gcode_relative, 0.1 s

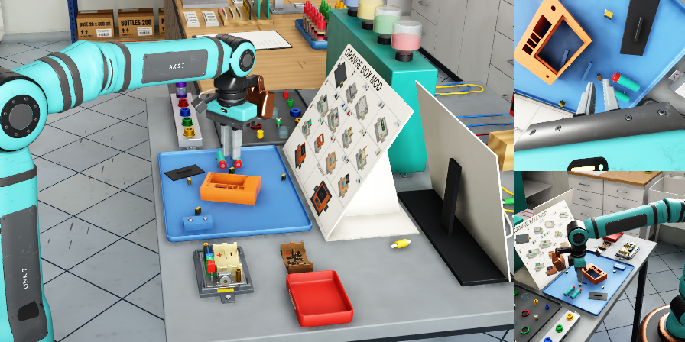R 487 402 60, 0 0 -100, -69 73 0, 16. Camera 354 -1066 756, 11 89 -45, 99 -12 1

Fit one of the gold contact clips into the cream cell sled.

G91 G1 X0.0 Y0.0 Z-8.0
